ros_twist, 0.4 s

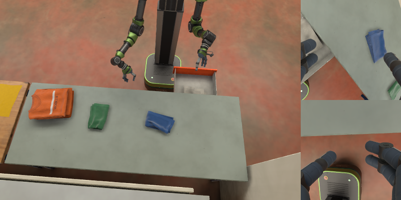R 577 -316 923, 30 21 -93, 7 -98 -20, 42, tips 0 -30 146, 12 29 147, -12 29 147. L 558 260 1192, 57 1 -82, 68 -57 46, 100, tips 0 59 146, 12 -58 147, -12 -58 146. Base. Camera 1504 -78 2599, -40 -2 -91, -8 100 2

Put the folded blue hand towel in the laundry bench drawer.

right_twist: {linear: {x: -0.001, y: 0.000, z: 0.000}, angular: {x: 0.00, y: 0.00, z: 0.00}}
right_gripper: {position: 0.042}
right_thumb: {thumb_x: 0.000, thumb_y: 0.000, thumb_z: 0.000}
right_index: {index_x: 0.000, index_y: 0.000, index_z: 0.000}
right_middle: {middle_x: 0.000, middle_y: 0.000, middle_z: 0.000}
left_twist: {linear: {x: -0.001, y: 0.000, z: 0.000}, angular: {x: 0.00, y: 0.00, z: 0.00}}
left_gripper: {position: 0.100}
left_thumb: {thumb_x: 0.000, thumb_y: 0.000, thumb_z: 0.000}
left_index: {index_x: 0.000, index_y: 0.000, index_z: 0.000}
left_middle: {middle_x: 0.000, middle_y: 0.000, middle_z: 0.000}
cmd_vel: {linear: {x: 0.016, y: -0.153}, angular: {z: -0.004}}
